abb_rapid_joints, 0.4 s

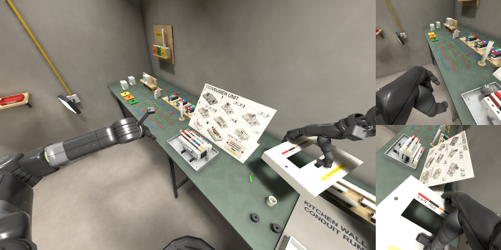R joints 57 68 -36 105 85 -86 -4, 438 -354 204, -12 -10 -99, 82 54 -16, 96, tips 15 -22 118, 21 114 120, 4 114 122, -12 113 119, -28 104 102. L joints 58 61 -61 124 32 -86 117, 491 269 140, 38 -30 -88, -63 -78 0, 29, tips 15 -17 124, 15 -77 126, 7 -43 75, -10 -40 66, -21 -39 60. Torso joints 324. Base. Head 10 39. Camera 85 13 575, 75 13 -64, 17 -99 0
T_ROB_R: MoveAbsJ [56.8,68.5,-35.8,105.3,84.7,-85.8,-3.8], vmax, fine, tool0;
T_ROB_R: g_MoveTo 96.0;
T_ROB_R: Set_thumb [14.7,-22.2,117.8];
T_ROB_R: Set_index [21.2,114.3,119.7];
T_ROB_R: Set_middle [4.3,113.9,122.3];
T_ROB_R: Set_ring [-12.4,113.1,119.3];
T_ROB_R: Set_little [-28.4,104.0,102.5];
T_ROB_L: MoveAbsJ [57.9,60.8,-60.9,124.0,32.4,-86.3,117.4], vmax, fine, tool0;
T_ROB_L: g_MoveTo 28.7;
T_ROB_L: Set_thumb [14.9,-16.7,124.4];
T_ROB_L: Set_index [15.2,-77.3,125.6];
T_ROB_L: Set_middle [6.6,-43.3,74.6];
T_ROB_L: Set_ring [-9.8,-40.1,65.8];
T_ROB_L: Set_little [-21.3,-38.8,59.6];
Set_torso [323.8];
Set_base [0.0,0.0,0.0];
Set_head [9.7,39.0];

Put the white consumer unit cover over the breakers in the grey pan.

T_ROB_R: MoveAbsJ [66.9,55.4,-40.9,114.6,72.6,-98.0,29.7], vmax, fine, tool0;
T_ROB_R: Set_thumb [10.8,-13.5,120.7];
T_ROB_R: Set_index [20.2,106.1,122.8];
T_ROB_R: Set_middle [5.2,102.0,124.7];
T_ROB_R: Set_ring [-11.4,100.1,123.2];
T_ROB_R: Set_little [-28.4,104.1,102.6];
T_ROB_L: MoveAbsJ [55.1,63.6,-61.0,122.7,31.4,-81.7,116.9], vmax, fine, tool0;
T_ROB_L: g_MoveTo 28.9;
T_ROB_L: Set_thumb [15.0,-16.5,124.4];
T_ROB_L: Set_index [15.2,-77.4,125.6];
T_ROB_L: Set_middle [6.6,-43.3,74.7];
T_ROB_L: Set_ring [-9.9,-40.2,65.5];
T_ROB_L: Set_little [-20.7,-38.8,59.6];
Set_base [0.2,-0.1,0.0];
Set_head [9.6,38.9];
